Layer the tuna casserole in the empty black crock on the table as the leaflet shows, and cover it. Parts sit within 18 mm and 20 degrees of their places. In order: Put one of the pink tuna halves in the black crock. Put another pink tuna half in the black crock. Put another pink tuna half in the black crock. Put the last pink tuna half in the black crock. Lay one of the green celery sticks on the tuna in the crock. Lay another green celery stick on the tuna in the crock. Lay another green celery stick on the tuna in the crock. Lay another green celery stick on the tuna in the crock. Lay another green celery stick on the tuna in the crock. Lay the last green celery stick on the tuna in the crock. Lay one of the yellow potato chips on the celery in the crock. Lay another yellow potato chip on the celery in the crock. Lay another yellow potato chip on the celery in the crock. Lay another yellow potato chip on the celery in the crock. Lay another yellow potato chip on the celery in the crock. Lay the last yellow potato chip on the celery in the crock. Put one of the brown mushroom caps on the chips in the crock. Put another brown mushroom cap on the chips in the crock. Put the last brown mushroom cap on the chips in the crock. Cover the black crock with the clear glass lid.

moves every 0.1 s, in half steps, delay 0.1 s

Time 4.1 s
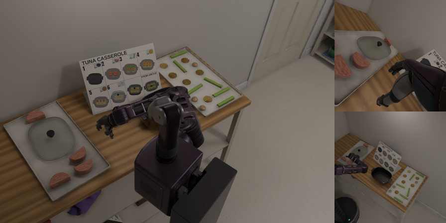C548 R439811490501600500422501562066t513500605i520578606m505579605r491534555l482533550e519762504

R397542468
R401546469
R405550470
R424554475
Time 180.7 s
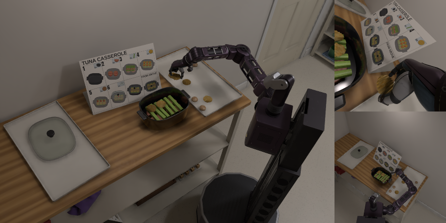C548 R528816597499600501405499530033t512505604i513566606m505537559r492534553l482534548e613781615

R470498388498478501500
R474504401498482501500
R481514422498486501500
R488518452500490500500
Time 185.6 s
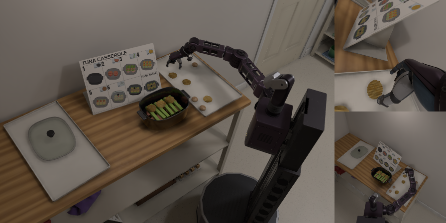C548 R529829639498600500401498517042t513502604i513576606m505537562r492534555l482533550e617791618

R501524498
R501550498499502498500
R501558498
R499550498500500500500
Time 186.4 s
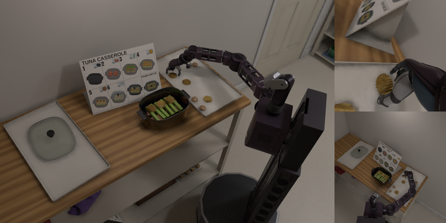C548 R529844639499600500402499517042t513502604i513576606m505537562r492534555l482533550e616798618

hold
R501502498
hold
hold
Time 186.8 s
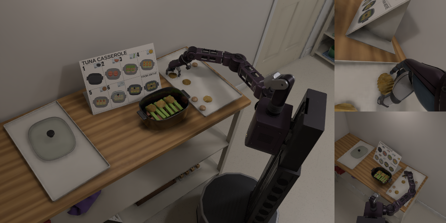C548 R529845639499600500401499517042t512502604i513576606m505537562r492534555l482533550e616798618

Rt501505500i500496499
R502504499i500496500
Ri500496500
Rt500506500i500494500
R499504498i500495500
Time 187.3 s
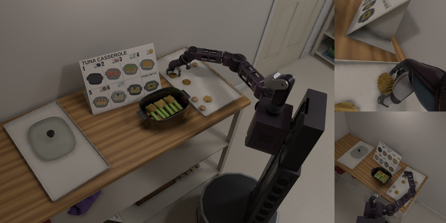C548 R529845639499600500401499517039t513503604i513573605m505537562r492534555l482533550e616798618

hold
Rt500501500i500495500
Ri500495500
Ri500495500
Ri500495500
hold
Ri500495500
Rt501505501i501498500
Rt501510501i501493500m500500499r500500499
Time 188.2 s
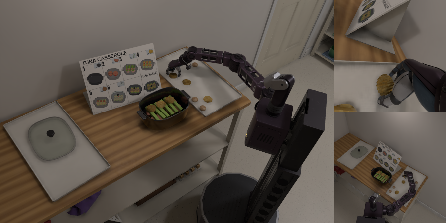C548 R529844639498600500401498517037t512503604i512569605m505537562r492534555l482533550e616798618

Rt501515500i501488499m500500497r500500498l500500498
Rt501515500i501488499
Rt501516499m500500497r500500498l501500498
Rt501516499i501489498m500500497r500500498l501500498
Rr500500498
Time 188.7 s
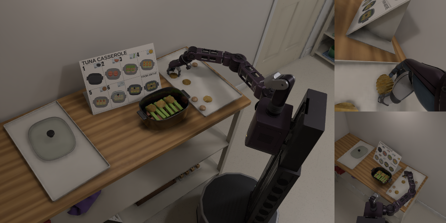C548 R529844639499600500402499517033t512506604i513565605m505537558r492534552l483533547e616798618

R499504498t501512500i501491499m500500497r500500498l500500498
R499502498t501510500i501494500r500500498l500500498
R499498498t500508500i500496500m500500498r500500498
R499492498t500507500i500497500r500501499l500501499
R499480498t500506500i500498500m500500501l500501500
R499464498t500503500i500499500m500500502r500501501l500501501
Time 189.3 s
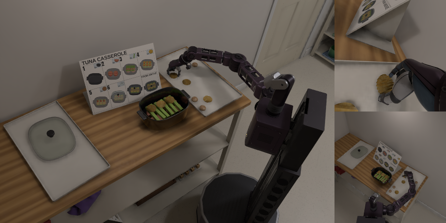C548 R529844639499600500402499517032t512506605i512566606m505537555r492534550l482533545e616798618

R499446490500498500500m500500503r500500502l500500502
R495428476500494500500m500500503r500499503l500500502
R490424453500492500500l500500502e499462498
R484434425500490500500e497464497
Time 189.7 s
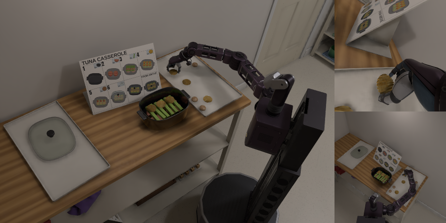C548 R528830635499600500401499514033t512506605i512567606m505537559r492534552l482534547e616792618

R480452406500488500500e490470495
R475464395500488500500
R474470393500488500500
R474474393500486500500
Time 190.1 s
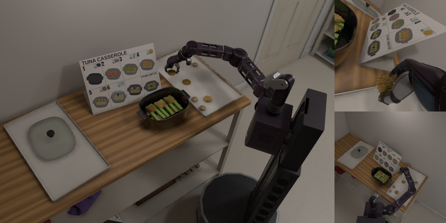C548 R523822615499600500400499506033t512506605i512568606m505537559r492534553l482534548e613787616

R475478390500486500500
R474480391500486500500
R474480391500486500500e461482474
R474482391498486499500e460480470
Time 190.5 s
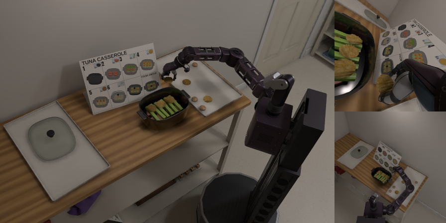C548 R518819596499600500400499497033t512506605i512568606m505537559r492534553l482534548e606784611

R475486390498486499500e457484467
R475488390500486500500e456486463
R475492389500486500500
R475494390500488500500
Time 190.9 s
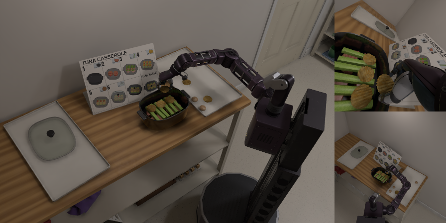C548 R513816574499600500401499487033t512506605i512568606m505537559r492534553l482534548e596781603

R474494393500488500500
R475496395500488500500
R479504408498490501500
R485516429499494502500
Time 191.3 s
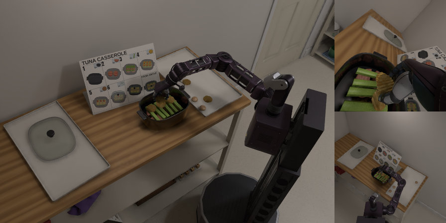C548 R508816552500600500402500479033t512506605i512568606m505537559r492534553l482534548e586781593

R491518457501496502500e483502478
R496510480
hold
hold
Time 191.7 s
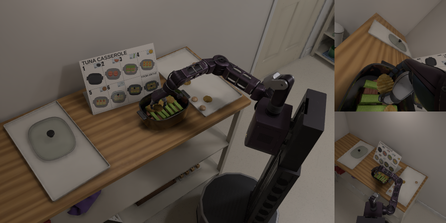C548 R506818545499600500403499477033t512506605i512568606m505537559r492534553l482534548e584781590

hold
R502522499
R504546499
R504554499
R501548498
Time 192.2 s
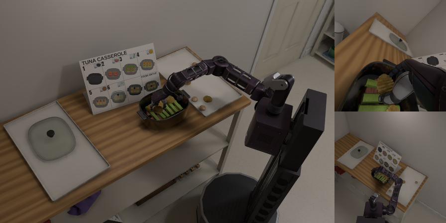C548 R507826545499600500403499477033t512506605i512568606m505537559r492534553l482534548e584785591

R501536498
R501526496t500502500m500500501
R501512498t500501500i500499500
Rt500499500i500501500m500500499
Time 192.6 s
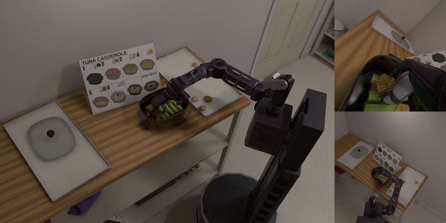C548 R506831545499600500403499477033t512506605i512568606m505537559r492534553l482534548e584788591

Rt500497500i500504500m500500499
Rt500495500i500505500
hold
Rt501500500i500504500m500500502r500500501l500500501
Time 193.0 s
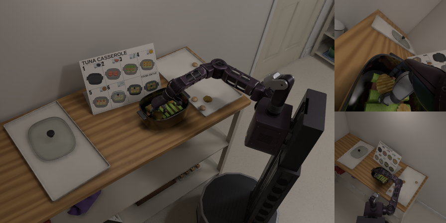C548 R507831545499600500403499477039t512503605i512572606m505537559r492534553l482534548e584788591

Rm500500503r500500502
Rt500502500l500499502
Rt500501500m500500502l500500501
Rr500500501l500500501
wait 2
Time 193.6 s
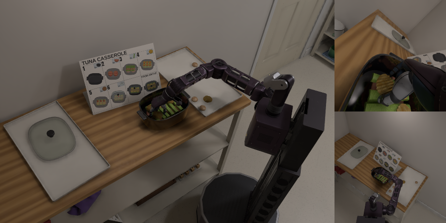C548 R506831545499600500403499477040t513504605i512575606m505537562r492534555l482533550e584788591

R501472498
R504444499500498500500t500498500i501502500l501499500
R521422508500488500500e517458514
R542418523500478500500t500499500
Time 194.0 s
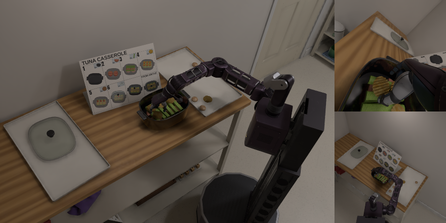C548 R508822546499600499404499474041t513502605i513576606m505537562r492534555l482533550e585783592

R568442540500470500500
R589474555500464500500
R600494562500462500500
R604500561499460498500
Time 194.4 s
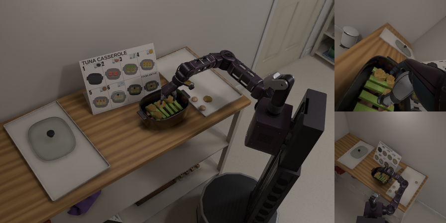C548 R524815556498600499412498452042t513502605i513577606m505537562r492534555l483532550e599783606

R604500561499456498500
R604500561499454498500e591520554
R604500561499454498500
R604502561499454498500
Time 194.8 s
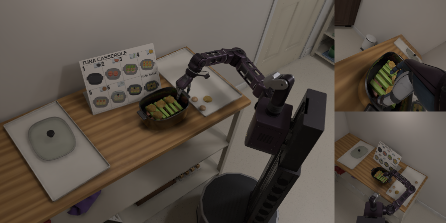C548 R544814569498600499431498428042t513502605i513577606m505537562r492534555l483532550e617787617

R604502561501454498500
R602500561501456498500e589502524
R604502561499456498500e591484517
R601506559499458498500e587488511
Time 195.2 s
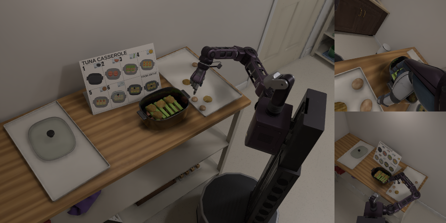C548 R568815584499600498459498409042t513502605i513577606m505537562r492534555l483532550e635788623

R588530551499462498500e575502507
R571556541499466498500e557512504
R541568525501472498500e530512502
R517562509501480498500
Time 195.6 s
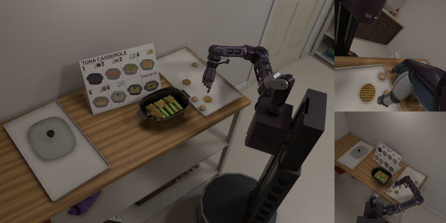C548 R580824591499600498478498402042t513502605i513577606m505537562r492534555l483532550e646789624

R502540499
R499516498500496500500
hold
hold
